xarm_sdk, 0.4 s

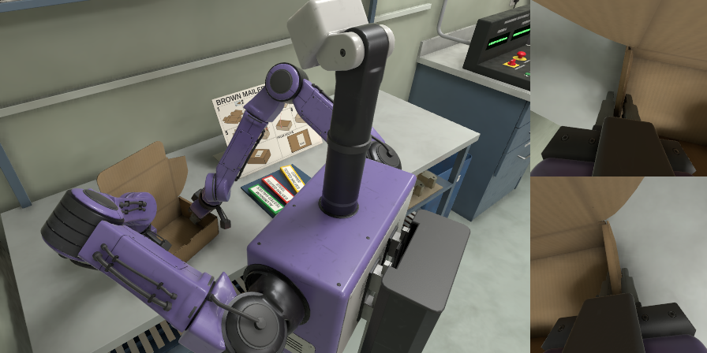R 549 -123 25, 53 -2 -85, -4 -100 -1, 13. L 548 118 44, 18 12 -98, -3 -99 -12, 19. Base. Camera -123 469 856, 45 -65 -61, -83 -56 -1
right.set_servo_cartesian([548.6, -123.4, 25.1, -179.6, -32.0, -2.7])
right.set_gripper_position(120)
left.set_servo_cartesian([547.9, 117.7, 44.4, -172.8, -10.2, -3.3])
left.set_gripper_position(173)
base.move(0.0, 0.0, 0.0)

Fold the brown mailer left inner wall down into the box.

right.set_servo_cartesian([550.6, -123.4, 18.4, -179.6, -33.2, -2.8])
right.set_gripper_position(3)
left.set_servo_cartesian([558.7, 118.3, 36.1, -175.8, -25.6, -4.3])
left.set_gripper_position(136)
base.move(0.1, 0.0, 0.0)
